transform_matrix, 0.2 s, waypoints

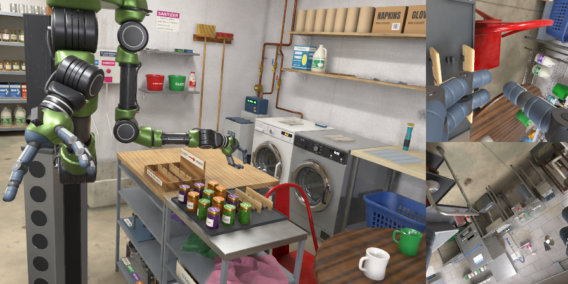R 287 -676 1304, 43 -70 -57, 88 19 43, 126, tips 0 -75 146, 12 74 147, -12 74 147. L 546 447 1024, 54 36 -77, 57 52 64, 12, tips 0 15 145, 12 -14 147, -12 -14 147. Base. Camera 651 -1230 1549, -14 96 -25, 98 17 8
right matrix: 0.190 0.884 0.428 0.287 0.688 0.191 -0.700 -0.676 -0.700 0.428 -0.571 1.304; gripper: 0.126; thumb: 0.000 -0.075 0.146; index: 0.012 0.074 0.147; middle: -0.012 0.074 0.147
left matrix: -0.622 0.570 0.536 0.546 0.779 0.516 0.355 0.447 -0.074 0.639 -0.766 1.024; gripper: 0.012; thumb: 0.000 0.015 0.145; index: 0.012 -0.014 0.147; middle: -0.012 -0.014 0.147
base: 0.000 0.000 0.000

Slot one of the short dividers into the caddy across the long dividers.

right matrix: 0.186 0.886 0.424 0.287 0.697 0.185 -0.693 -0.676 -0.693 0.424 -0.583 1.304
left matrix: -0.596 0.738 0.317 0.616 0.797 0.593 0.116 0.412 -0.103 0.322 -0.941 0.990; thumb: 0.000 0.014 0.145
